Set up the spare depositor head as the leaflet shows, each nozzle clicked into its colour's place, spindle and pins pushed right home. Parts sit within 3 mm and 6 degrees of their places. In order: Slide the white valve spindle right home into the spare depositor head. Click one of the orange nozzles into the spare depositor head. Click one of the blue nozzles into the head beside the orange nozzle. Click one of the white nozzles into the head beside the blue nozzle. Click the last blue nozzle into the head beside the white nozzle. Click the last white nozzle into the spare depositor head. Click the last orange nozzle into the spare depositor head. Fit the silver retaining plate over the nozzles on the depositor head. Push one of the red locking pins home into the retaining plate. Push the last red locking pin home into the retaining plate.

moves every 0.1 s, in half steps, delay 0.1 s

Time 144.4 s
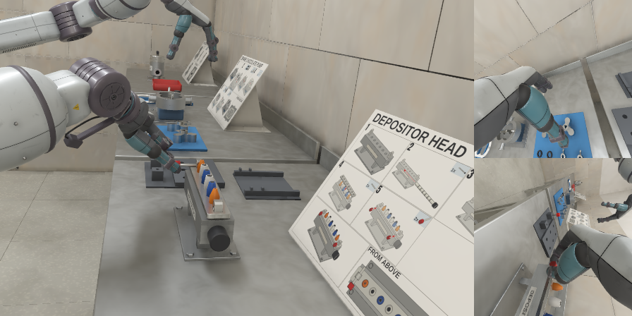C517 R473573472569571516477500597002t522543652i524575654m509556579e367556363 L468523589500600500415501447119t521513652i530370654m506370654e359510640

R521500505
R512500503
hold
hold
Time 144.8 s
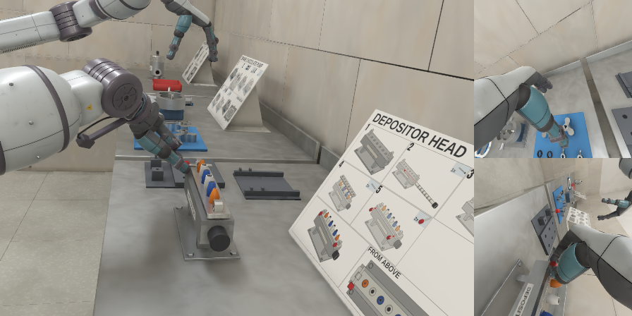C517 R476573473569571516477500597002t523543652i524575654m509556579e369555364 L468523588500600500415501447119t521513652i530370654m506370654e359510640

R503500500
hold
hold
Rt501510497i502490497
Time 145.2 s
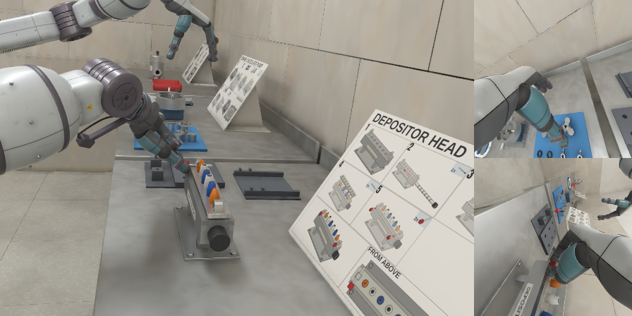C517 R476573473569571516477500597002t523543652i524575654m509556579e370555364 L468523588500600500415501447119t521513652i530370654m506370654e359510640

Rt500503499i500497499
Rt500499500i500501500
hold
Rt500499500
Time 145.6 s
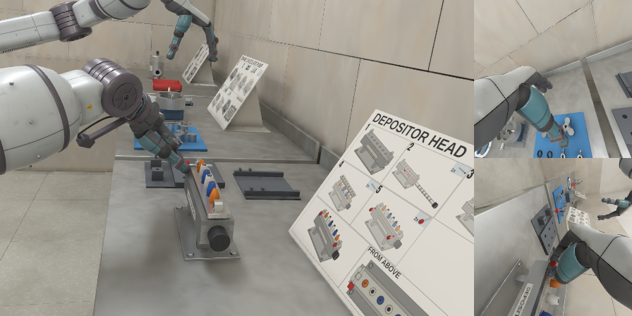C517 R476573473569571516477500597004t523542652i524577654m509556579e370555364 L468523589500600500415501447119t521513652i530370654m506370654e359510640

Rt500498500i500500499
Rt499496500i499502500
Rt499491500i499507500m500499503
Rt498489501i499508501m500499504
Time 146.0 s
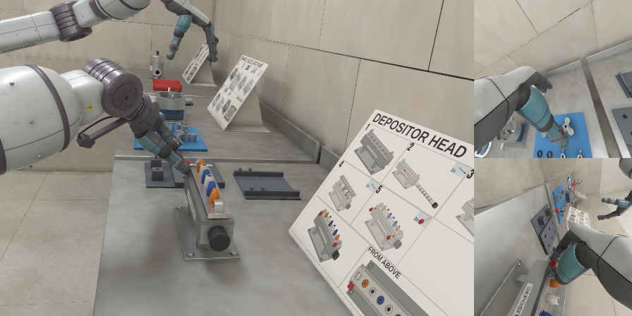C517 R477573473569571516477500597006t524540652i523578654m509556579e370555364 L468523589500600500415501447119t521513652i530370654m506370654e359510640

Rt497489501i499505501m500499509
R502498499t497491501
R498488497t496493501m500501505
R492476496m500500503
